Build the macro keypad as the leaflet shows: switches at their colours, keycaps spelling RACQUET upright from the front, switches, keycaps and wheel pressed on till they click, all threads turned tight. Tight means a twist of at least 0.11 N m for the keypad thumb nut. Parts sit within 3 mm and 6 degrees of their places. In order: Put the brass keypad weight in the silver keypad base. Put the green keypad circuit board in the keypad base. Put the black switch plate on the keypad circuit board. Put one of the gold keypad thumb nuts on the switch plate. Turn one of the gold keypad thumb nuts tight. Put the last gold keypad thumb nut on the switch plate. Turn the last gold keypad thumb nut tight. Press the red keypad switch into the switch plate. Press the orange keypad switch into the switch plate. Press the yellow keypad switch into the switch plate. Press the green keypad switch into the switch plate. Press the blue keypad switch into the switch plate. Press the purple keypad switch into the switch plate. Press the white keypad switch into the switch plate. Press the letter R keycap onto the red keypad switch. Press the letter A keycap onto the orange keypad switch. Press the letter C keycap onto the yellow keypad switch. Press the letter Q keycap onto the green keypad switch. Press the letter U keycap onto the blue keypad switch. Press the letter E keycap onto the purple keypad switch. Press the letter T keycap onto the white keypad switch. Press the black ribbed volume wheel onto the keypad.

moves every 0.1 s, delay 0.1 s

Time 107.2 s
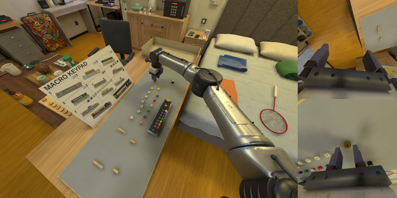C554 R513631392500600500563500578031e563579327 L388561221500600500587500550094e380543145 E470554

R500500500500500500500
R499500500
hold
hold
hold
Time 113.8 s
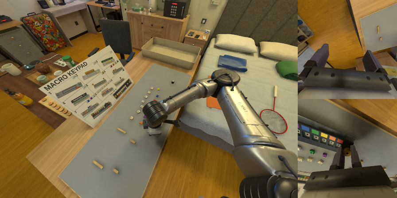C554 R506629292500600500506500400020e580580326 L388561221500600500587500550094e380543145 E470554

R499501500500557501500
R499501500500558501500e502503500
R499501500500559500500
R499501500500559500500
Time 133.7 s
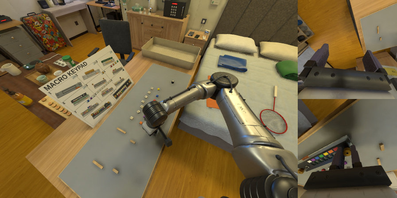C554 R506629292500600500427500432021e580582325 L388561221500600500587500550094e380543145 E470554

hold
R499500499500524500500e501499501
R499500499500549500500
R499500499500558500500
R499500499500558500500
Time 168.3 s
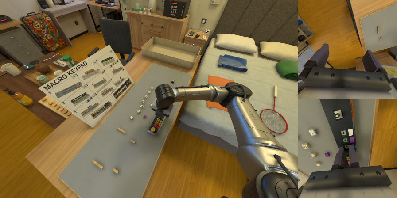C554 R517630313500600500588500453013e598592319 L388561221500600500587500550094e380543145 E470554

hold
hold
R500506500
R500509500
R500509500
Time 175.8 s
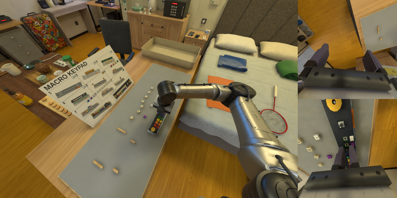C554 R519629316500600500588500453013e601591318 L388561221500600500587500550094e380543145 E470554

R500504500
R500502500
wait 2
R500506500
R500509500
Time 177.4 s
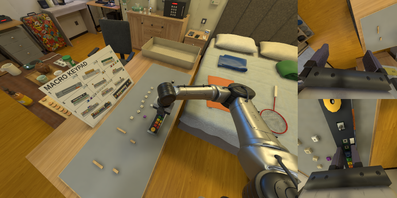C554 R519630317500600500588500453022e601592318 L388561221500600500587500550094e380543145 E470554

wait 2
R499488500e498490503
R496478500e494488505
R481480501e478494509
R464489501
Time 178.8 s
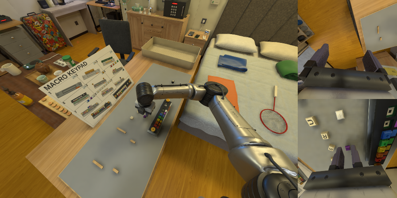C554 R495631317500600499588500453022e576594324 L388561221500600500587500550094e380543145 E470554

hold
hold
hold
R500507499
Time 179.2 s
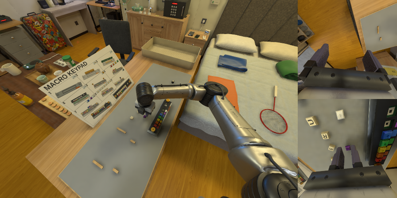C554 R495631317500600500588500453022e577594324 L388561221500600500587500550094e380543145 E470554

R501513499500501499500
R501514499
R500513500
R500509500
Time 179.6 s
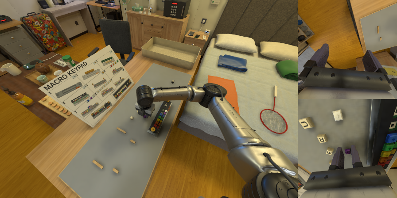C554 R496637317500600499588499452022e577597323 L388561221500600500587500550094e380543145 E470554

R500504500
hold
hold
R500500500500500501478
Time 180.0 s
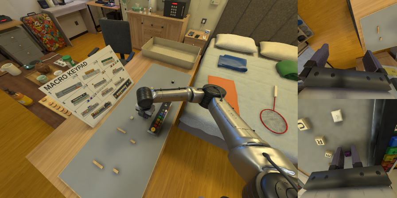C554 R496638317500600500588499452022e577598323 L388561221500600500587500550094e380543145 E470554

hold
hold
hold
hold
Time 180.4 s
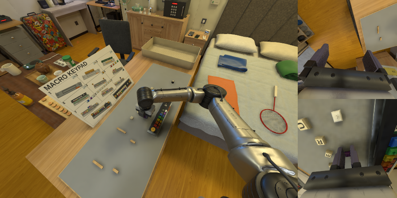C554 R496638317500600500588500452014e577598323 L388561221500600500587500550094e380543145 E470554

hold
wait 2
R500490500
R500479500
R503470501
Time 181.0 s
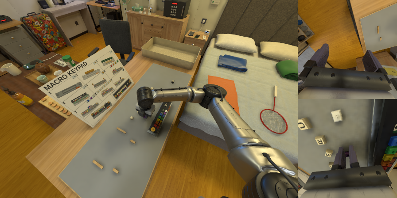C554 R496635317499600500588500452013e577596323 L388561221500600500587500550094e380543145 E470554

R509466501e506480504
R523475504
R537488506
R543497506
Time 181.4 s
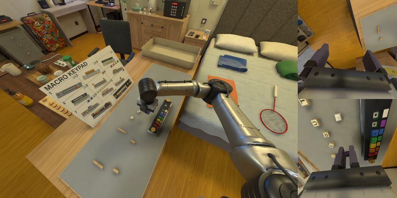C554 R503624318499600500588501452013e586590323 L388561221500600500587500550094e380543145 E470554

R542500506
R534501505
R524501504
R514501502500499499500
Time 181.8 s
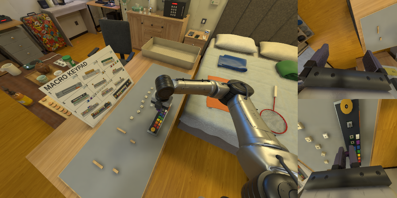C554 R519623320499600500588500452013e601588319 L388561221500600500587500550094e380543145 E470554

R505500501
R501500500500500500500
hold
R500500500
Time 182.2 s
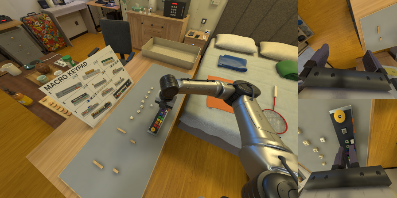C554 R522623321500600500588500453013e603588318 L388561221500600500587500550094e380543145 E470554

hold
hold
R500506500
R500512500
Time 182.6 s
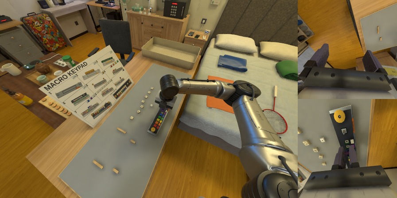C554 R522624321500600500588500453013e603588318 L388561221500600500587500550094e380543145 E470554

R500514500
R500513500
R500511500
R500507500
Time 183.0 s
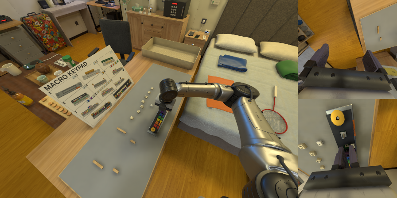C554 R522630321500600500588500453013e603591317 L388561221500600500587500550094e380543145 E470554

R500504500
hold
hold
R500506500
R500509500
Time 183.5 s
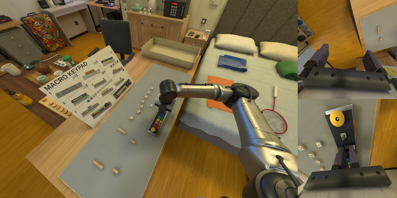C554 R521631321499600499588500453013e603591317 L388561221500600500587500550094e380543145 E470554

R501509500
hold
hold
R501504500
R501501500501500499510
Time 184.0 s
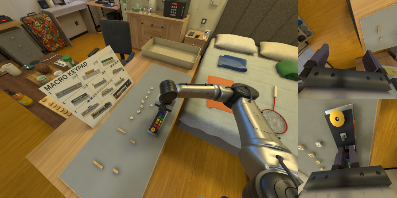C554 R521631321499600499588501453013e603591317 L388561221500600500587500550094e380543145 E470554

R501500500500500499509
hold
hold
hold
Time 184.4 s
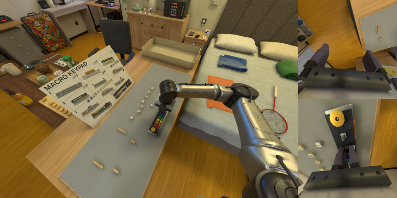C554 R522631321500600499588500453018e603591317 L388561221500600500587500550094e380543145 E470554

hold
hold
hold
R499489501
R497479503
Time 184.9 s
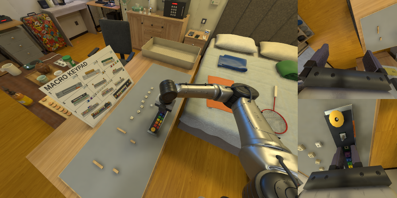C554 R522629321500600499588500453022e603590318 L388561221500600500587500550094e380543145 E470554

R487480514
R476488525e475494511
R470500530501499500500
R470512530
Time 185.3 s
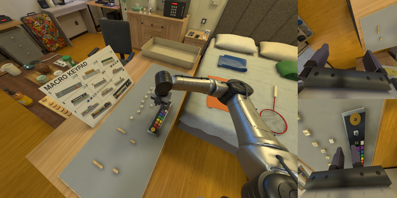C554 R513624330500600500589500453022e593588321 L388561221500600500587500550094e380543145 E470554

R478520522
R487521513
R495514506
R499506502
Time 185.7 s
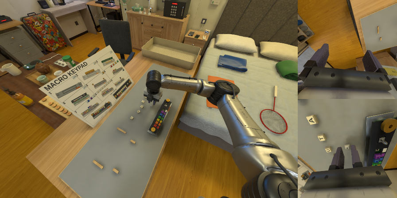C554 R506631337500600500589500454022e586592323 L388561221500600500587500550094e380543145 E470554

R500502501
hold
hold
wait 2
R500506500
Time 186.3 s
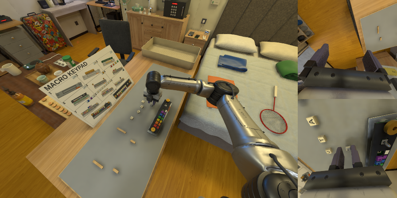C554 R506632337500600500589500454022e586592323 L388561221500600500587500550094e380543145 E470554

R500513500
R500515500
R500513500
R500508500
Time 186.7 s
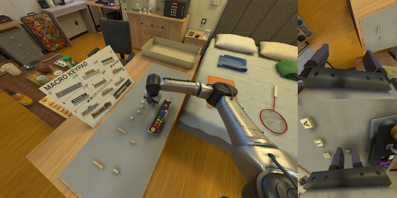C554 R506637337500600500589500454022e586595322 L388561221500600500587500550094e380543145 E470554

R500503500
R500501500
R500501500500500500478
R500500500
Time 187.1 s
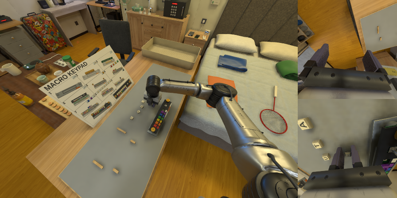C554 R506638337500600500589500454022e586595322 L388561221500600500587500550094e380543145 E470554

hold
hold
hold
hold
hold
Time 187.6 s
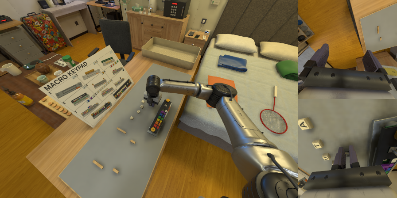C554 R506638337500600500589500454013e586595322 L388561221500600500587500550094e380543145 E470554

hold
R500488500
R501476499
R506467496e506483503
R514465491
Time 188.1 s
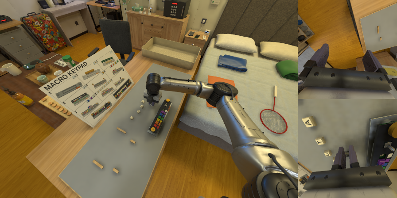C554 R506631337500600500589500454013e587591323 L388561221500600500587500550094e380543145 E470554

R527477482
R536493476
R534500476499501500500
R526501482
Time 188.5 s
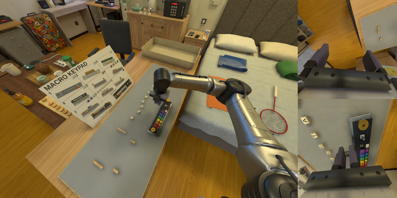C554 R518623329500600501589501454013e601587319 L388561221500600500587500550094e380543145 E470554

R514501491
R505501497
hold
hold
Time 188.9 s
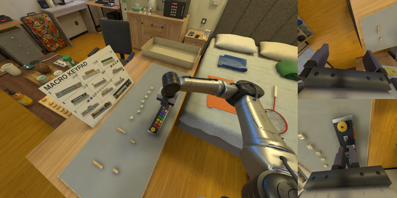C554 R524623325500600500588500453013e605587317 L388561221500600500587500550094e380543145 E470554

hold
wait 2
R500506500
R500512500
R500514500
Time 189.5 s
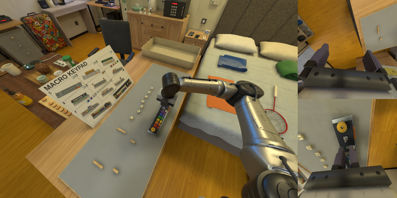C554 R524626325500600500588500453013e605588317 L388561221500600500587500550094e380543145 E470554

R500513499
R500510500
R500508500
hold
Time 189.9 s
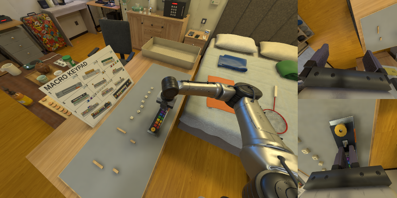C554 R524630325500600500588500453013e605590317 L388561221500600500587500550094e380543145 E470554

R500502500500500499500
hold
hold
R500506500
R500509500
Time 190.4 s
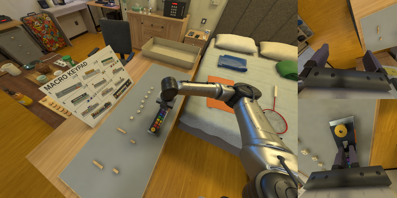C554 R524630325500600500588500453013e605590317 L388561221500600500587500550094e380543145 E470554

R500509499
R500509500501500500500
hold
hold
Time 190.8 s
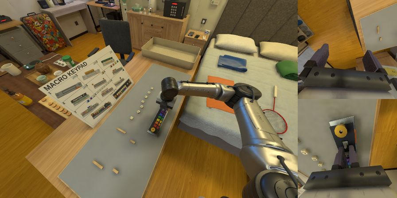C554 R524631325500600500588500453013e605590317 L388561221500600500587500550094e380543145 E470554

R500504500
R500501500501500499510
R500500500501500500509
R500500500500500500500
hold
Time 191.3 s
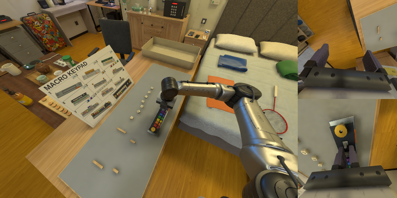C554 R524630325500600500588500453013e605590317 L388561221500600500587500550094e380543145 E470554

hold
hold
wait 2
R500490500
R499480500500498500500
